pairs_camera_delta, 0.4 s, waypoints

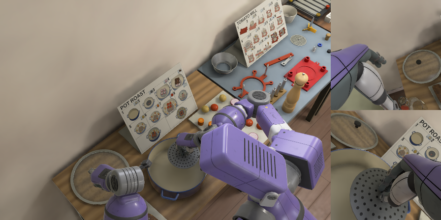R 79 181 1492, 1 58 81, -88 -39 29, 2, tips 14 39 124, 24 54 125, 5 58 125, -10 43 56. L -171 236 1101, 1 58 81, 81 47 -35, 96, tips 15 12 123, 23 -106 124, 6 -106 125, -10 -40 67. Base. Camera 2196, -1 -58 -81

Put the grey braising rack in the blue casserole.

R: position x=-23 y=+63 z=+53 rotation rx=+0.0 ry=-0.6 rz=-0.8 grip=-2 thumb thumb_x=-1 thumb_y=+8 thumb_z=-2 index index_x=-1 index_y=-4 index_z=-2 middle middle_x=+0 middle_y=-5 middle_z=-2 ring ring_x=+0 ring_y=+0 ring_z=+1 | L: position x=+0 y=+0 z=+0 thumb thumb_x=+0 thumb_y=+0 thumb_z=+0 index index_x=-1 index_y=+0 index_z=+0 middle middle_x=+0 middle_y=+0 middle_z=+0 ring ring_x=+0 ring_y=+0 ring_z=+0 | base forward=+0 left=+0 turn_left=+0.0
